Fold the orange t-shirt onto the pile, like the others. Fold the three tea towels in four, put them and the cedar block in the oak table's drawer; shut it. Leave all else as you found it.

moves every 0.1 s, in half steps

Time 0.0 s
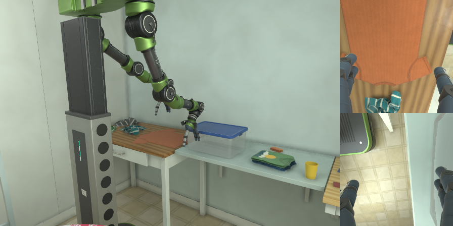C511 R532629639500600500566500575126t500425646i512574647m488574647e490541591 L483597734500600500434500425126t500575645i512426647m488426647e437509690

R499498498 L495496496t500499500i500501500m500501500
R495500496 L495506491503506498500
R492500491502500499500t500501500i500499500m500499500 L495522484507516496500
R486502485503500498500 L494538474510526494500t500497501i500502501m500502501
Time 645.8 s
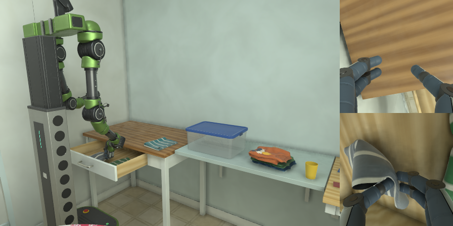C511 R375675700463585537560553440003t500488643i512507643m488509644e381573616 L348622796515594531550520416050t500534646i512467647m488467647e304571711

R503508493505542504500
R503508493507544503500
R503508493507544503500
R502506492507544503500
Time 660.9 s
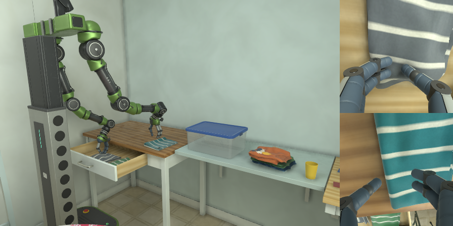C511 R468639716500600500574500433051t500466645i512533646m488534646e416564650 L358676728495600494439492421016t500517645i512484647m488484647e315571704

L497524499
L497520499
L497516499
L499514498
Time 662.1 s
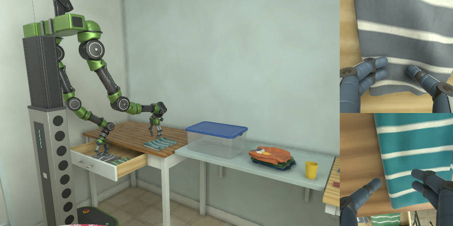C511 R468639716500600500574500433051t500466645i512533646m488534646e416564650 L357681727496600496438494421034t500527645i512476645m488475645e317570705

L490502487t500511501i500482501m500482501
L489502490502500499500t500510501i500483501m500484501
L489504490502500499500t500512500i500482500m500482500
L488504488t500514500i500484500m500484500
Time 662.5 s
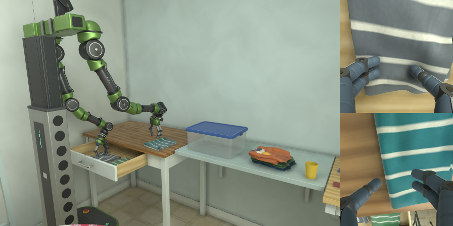C511 R468639716500600500574500433051t500466645i512533646m488534646e416564650 L356681725497600497438496421050t500531645i512463645m488464645e314571702

L488504488502500499500t500519500i500482500m500482500
L487502487t500520500
L487502487t500525499i500484500m500479500
L488502488t500517499m500486500
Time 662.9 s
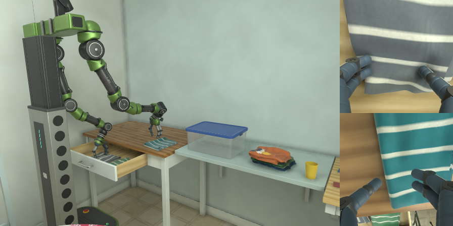C511 R468639716500600500574500433051t500466645i512533646m488534646e416564650 L355681724498600498438497421083t500548645i512450646m488447646e311572700

Lt500504500i500496501m500496500
Lt500482500i500513501m500516501
Lt500467497i500525500m500528500
Lt500466494i500530498m500529498
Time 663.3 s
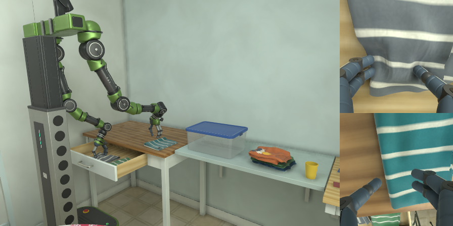C511 R468639716500600500574500433051t500466645i512533646m488534646e416564650 L354681723498600498438497421065t500538645i512455646m488456647e310572700

R497498499 Lt500476494i500524497m500522497
Lt500487498i500516498m500515498
Lt500497502i500508500m500507500
Lt500501503
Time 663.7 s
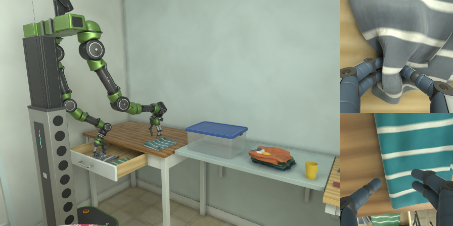C511 R468639716500600500574500433051t500466645i512533646m488534646e416564650 L354681723498600497438496421020t500516642i512479645m488479645e310572700

Lt500502503m500501501
Li500501501
Lt500501501m500500501
Lt500501501
Lt500502501i500500501m500499501
Lt500509502i500494501m500493501
Lt500521502i500482501m500482501
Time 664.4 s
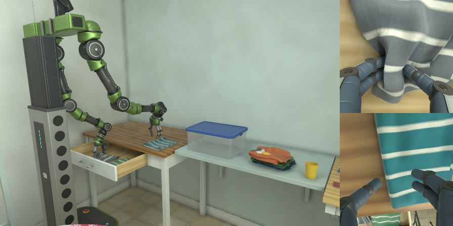C511 R468639716500600500574500433051t500466645i512533646m488534646e416564650 L354681723498600497438496421028t500521645i512477646m488476646e310572700

Lt500529501i500474501m500475501
Lt500526500i500476500m500479500
Lt500521498i500479499
Lt500513498i500484499
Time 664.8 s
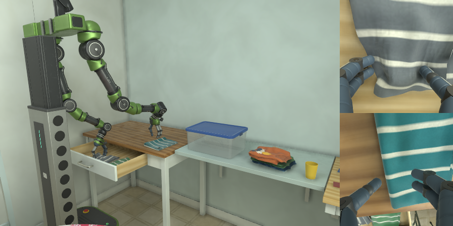C511 R468639716500600500574500433051t500466645i512533646m488534646e416564650 L354681723498600497438497421081t500551645i512453646m488453647e310572700

Lt500502500i500488499
Lt500497501
Lt500495501i500499500m500502500
Lt500489500i500510501m500508500
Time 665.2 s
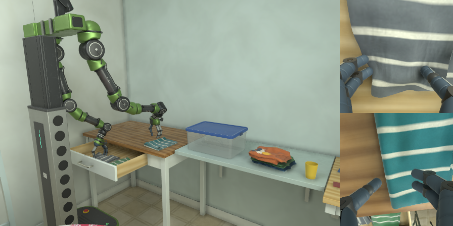C511 R468639716500600500574500433051t500466645i512533646m488534646e416564650 L354681723498600497438496421084t500550645i512446646m488452646e310572700

Lt500481499i500518501m500515500
Lt500479498i500521500m500517499
Lt500486499
Lt500492499i500513499m500510499
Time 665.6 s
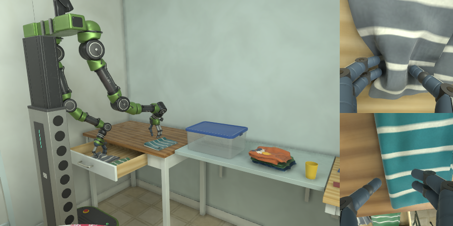C511 R468639716500600500574500433051t500466645i512533646m488534646e416564650 L354681723498600497438497421048t500531644i512464646m488468646e310572700

Lt500496500i500509500m500507500
Li500506500
hold
Lm500502500
Lt500500501
L499496498
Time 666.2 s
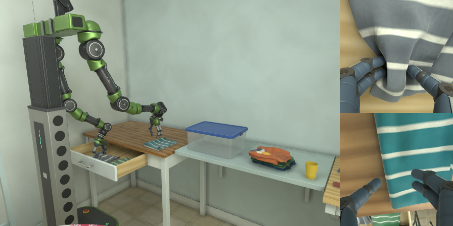C511 R468639716500600500574500433051t500466645i512533646m488534646e416564650 L354681723497600497438496421037t500527644i512472646m488475646e310572700

L499494498
L499492498
L498490501
Lm500500501
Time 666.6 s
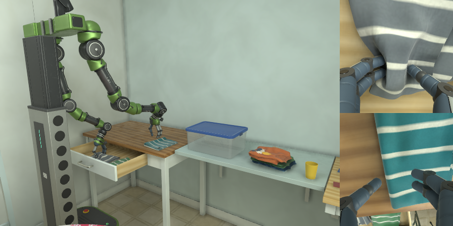C511 R468639716500600500574500433051t500466645i512533646m488534646e416564650 L354680723497600497438496421036t500528645i512473646m488475646e309572699

hold
L499498498t500505501i500496501m500493501
Lt500514500i500487501m500485500
Lt500521500i500480501m500478500
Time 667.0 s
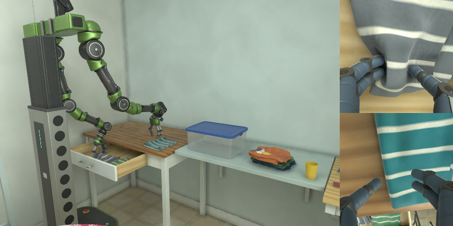C511 R468639716500600500574500433051t500466645i512533646m488534646e416564650 L354680723497600497438496421046t500532646i512469647m488470647e309572699

Li500483500
hold
hold
L497496495503500498500
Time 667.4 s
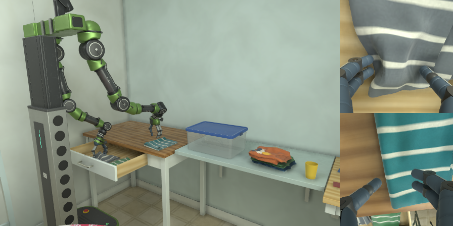C511 R468639716500600500574500433051t500466645i512533646m488534646e416564650 L354680723497600497438496421079t500549645i512453647m488453647e309572699

L494494490505500497500
L493500488
L494508490503500498500
L497512495
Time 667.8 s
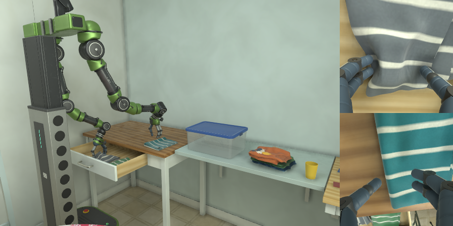C511 R468639716500600500574500433051t500466645i512533646m488534646e416564650 L353680721499600500438499421079t500549645i512452647m488453647e306573697

L498512497501500497500t500503500i500497500m500496500
hold
Lt500503500i500497500m500497500
hold
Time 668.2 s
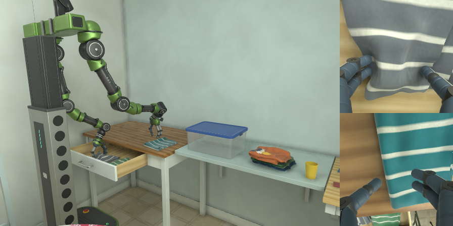C511 R468639716500600500574500433051t500466645i512533646m488534646e416564650 L353681721500600500438500421084t500551645i512450647m488449647e307573697

Lt500505500i500496500m500497500
Lt500506500
Lm500497500
Lt500504500
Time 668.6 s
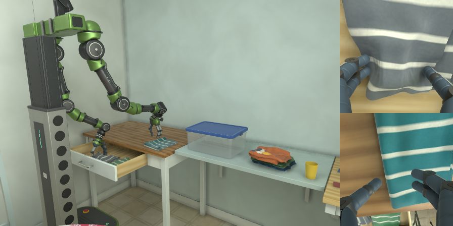C511 R468639716500600500574500433051t500466645i512533646m488534646e416564650 L353681721500600500438500421091t500555645i512447647m488447647e307573697

Lt500506500i500496500m500496500
hold
Lt500505500
hold
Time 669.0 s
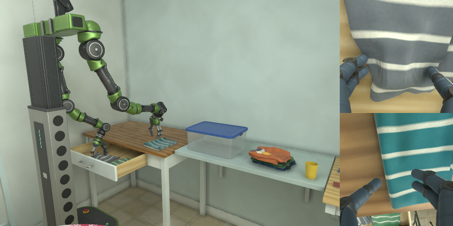C511 R468639716500600500574500433051t500466645i512533646m488534646e416564650 L353681721500600500438499421101t500561646i512443647m488443647e307573697

Lt500505500i500496500m500496500
hold
Lt500506500i500494500m500494500
hold
Lt500506499i500494500m500494500
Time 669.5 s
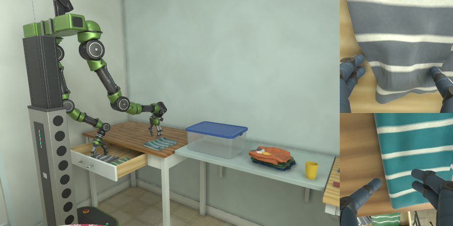C511 R468639716500600500574500433051t500466645i512533646m488534646e416564650 L353681721500600500438499421112t500567646i512438647m488438647e307573697

Lt500505499
Lt500507499i500494500m500494500
hold
Li500498500
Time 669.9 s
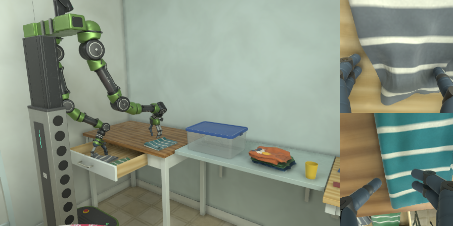C511 R468639716500600500574500433051t500466645i512533646m488534646e416564650 L353681721500600500438500421125t500574645i512431647m488431647e307573697

Lt500501500
Lt500499501
Lt500498501
Lt500497501
hold
Lt500497500
Lt500497500
Lt500497501
L500492500t500497501
L500480500
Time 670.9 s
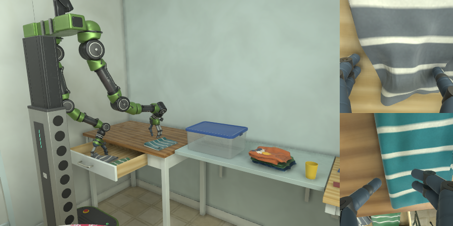C511 R468639716500600500574500433051t500466645i512533646m488534646e416564650 L353681721500600500438499421123t500571645i512431647m488431647e307573697

L497468499
L496464498
L497464499500492500500
L500468500500480500500t500492502i500506502m500506502
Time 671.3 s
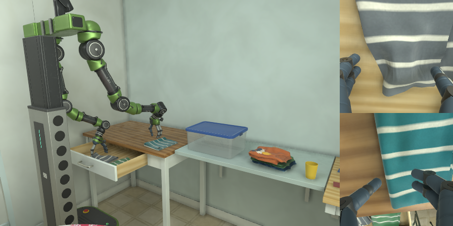C511 R468639716500600500574500433051t500466645i512533646m488534646e416564650 L353676721500600500439500421121t500569646i512431647m488431647e303573695

L498470501500466500500t500498500i500503500m500502500
L499470503500458500500t500497499i500504499m500503499
L500470504500454500500t500499499i500508499m500508499
L500472504500454500500t500497499i500503499m500508499
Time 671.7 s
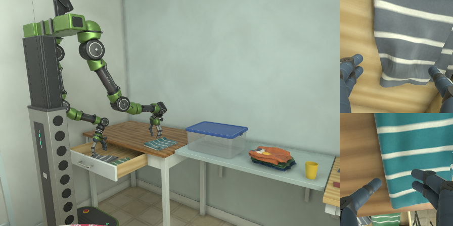C511 R468639716500600500574500433051t500466645i512533646m488534646e416564650 L353671722500600500457500410111t500565646i512437647m488436647e300573693

L501476506500454500500t500491500i500504500m500510500
L500478504500456500500t500496500i500505500m500504500
L501482506500456500500t500490500m500505500
L501486506502456499500t500496500i500505500m500504500
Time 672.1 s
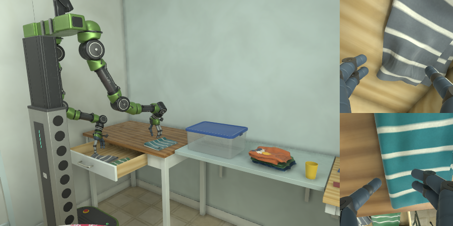C511 R468639716500600500574500433051t500466645i512533646m488534646e416564650 L353667722499600500478500402099t500559646i512442647m488444647e297573691

L500492507502454499500t500491500i500505500m500504500
L499496505502454496500t500496500i500505500m500505500
L499498505503454493500t500496500i500505500m500505500
L499498505504454491500t500496500i500505500
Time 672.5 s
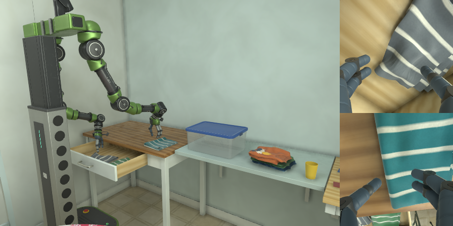C511 R468639716500600500574500433051t500466645i512533646m488534646e416564650 L354666724501600501507501400084t500551646i512449647m488450647e294573688

L496498505504454491500t500496500i500505500m500505500
L496500505504454491500t500496500i500505500m500505500
L498500504504454491500t500496500i500505500m500505500
L499500505504454491500t500496500i500505500m500505500
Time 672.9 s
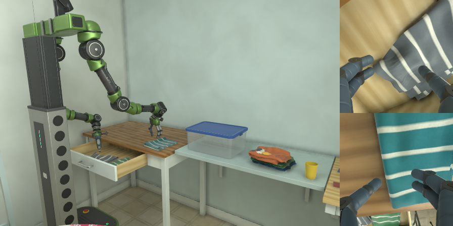C511 R468639716500600500574500433051t500466645i512533646m488534646e416564650 L353666725505600504533502406075t500546646i512454647m488455647e290573684

L499500505504454491500t500495500i500505500m500505500
L499498505504454491500t500496500i500505500m500505500
L498500504504454491500t500494500i500510500m500505500
L499498505507454491500i500505500m500505500
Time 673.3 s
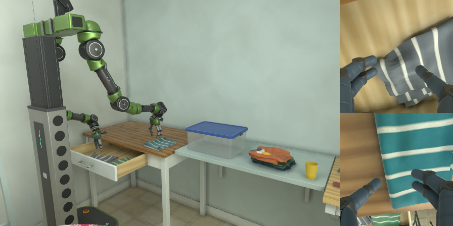C511 R468639716500600500574500433051t500466645i512533646m488534646e416564650 L354666726509599507557501418063t500541646i512460647m488461647e287572679

L499500505505454492500t500490500i500505500m500505500
L500500504504454491500t500495500i500505500m500505500
L502506503504462491500t500495500m500505500
L503516505505476492500t500497500i500505500m500505500
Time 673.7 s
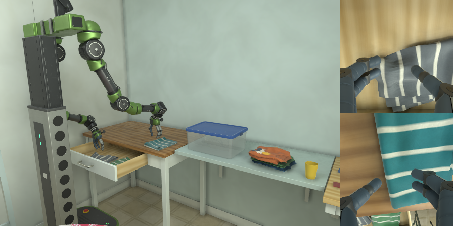C511 R468639716500600500574500433051t500466645i512533646m488534646e416564650 L354666727511599512576500435050t500534646i512467647m488466647e283571675

L503520505t500492498i500504499m500505499
L502516503503498498500t500498500i500502500m500503500
hold
hold
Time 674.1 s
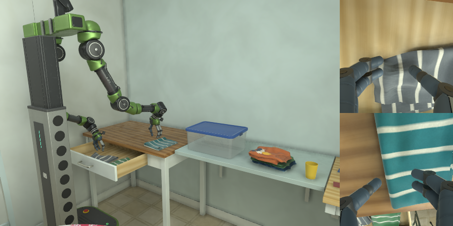C511 R468639716500600500574500433051t500466645i512533646m488534646e416564650 L354669728512598514579500438043t500530645i512470646m488470647e283571676

hold
hold
L500516500502500499500
L501532502502500496500
L501542502
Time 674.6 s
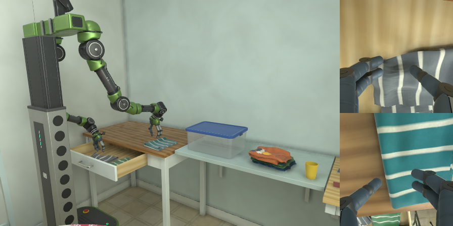C511 R468639716500600500574500433051t500466645i512533646m488534646e416564650 L355671728512598515579500438044t500531646i512470647m488470647e284571676

L498538501
L496532498
L495524496
L493516492
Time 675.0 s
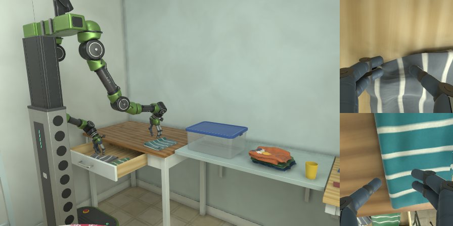C511 R468639716500600500574500433051t500466645i512533646m488534646e416564650 L355677728513598516579499438044t500531646i512470647m488470647e286572679

L490512487498500504500
L488506484
L483504480496500505500
L481502476495500503500
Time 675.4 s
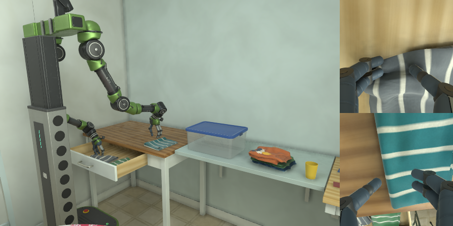C511 R468639716500600500574500433051t500466645i512533646m488534646e416564650 L353679726512598514579500438044t500531646i512470647m488470647e286572678

L480500475493500504500
L479500473494500506500
L476500472494500506500
L474500469494500506500
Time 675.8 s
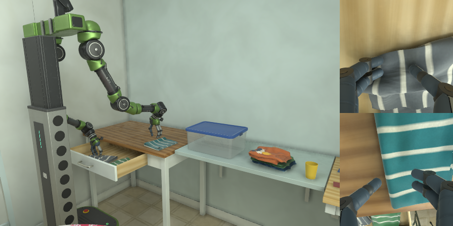C511 R468639716500600500574500433051t500466645i512533646m488534646e416564650 L350679722509599511579500438044t500531646i512470647m488470647e284571677

L474500469
L474500469495500503500
L474500469494500506500
L476500468494500506500
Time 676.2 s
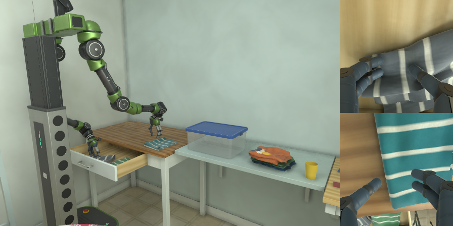C511 R468639716500600500574500433051t500466645i512533646m488534646e416564650 L345679717506599508579500438044t500531646i512470647m488470647e281570674

L477500469494500506500
L477500469493500504500
L476500472493500504500
L476500472493500504500
